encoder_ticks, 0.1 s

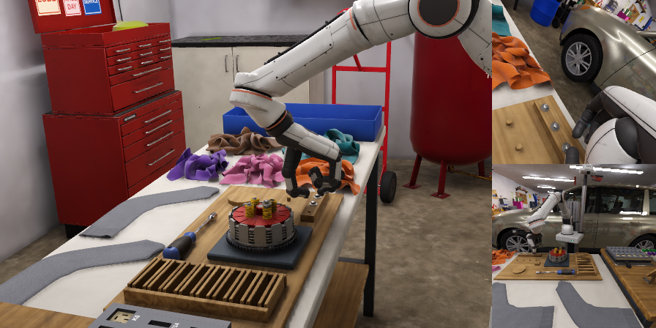R joints -5 43 76 -61 108 106, 637 -65 45, -1 -1 -100, -63 -77 1, 6, tips 24 47 154, 25 86 156, 9 61 105, -14 57 94, -30 55 85. Torso joints 453. Base. Camera 10 933 506, 61 -74 -30, -78 -63 -4
1994,2543,2913,1359,3277,3260,6,24,47,154,25,86,156,9,61,105,-14,57,94,-30,55,85,453,0,0,2048

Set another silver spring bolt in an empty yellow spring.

1994,2549,2915,1365,3267,3269,6,24,47,154,25,86,156,9,62,106,-14,57,94,-29,55,84,453,0,0,2048
